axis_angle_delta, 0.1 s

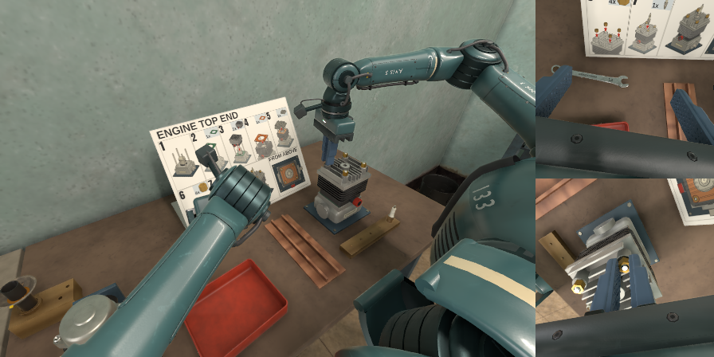R 461 -43 183, 0 1 -100, 97 -26 0, 12. L 433 267 183, 69 -13 -71, -18 -98 1, 110. Base. Camera 70 389 525, 69 -43 -58, -54 -84 -2

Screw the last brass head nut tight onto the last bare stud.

right position: -0.1 -0.1 0.0; rotation: -0.01 0.02 -1.00 27.7; gripper: 0.8
left position: 0.0 0.0 0.0
